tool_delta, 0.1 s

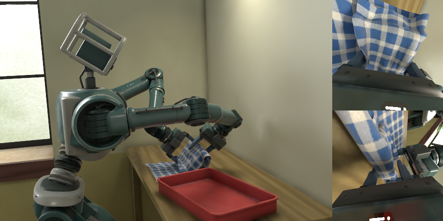R 109 379 1478, -70 66 27, -71 -69 -17, 51. L 83 401 1509, 72 67 16, 66 -74 14, 98. Base. Camera 460, -1 13 99, 100 5 0

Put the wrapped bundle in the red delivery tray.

R501500501500500500477 L500500500500500500496 B500500500
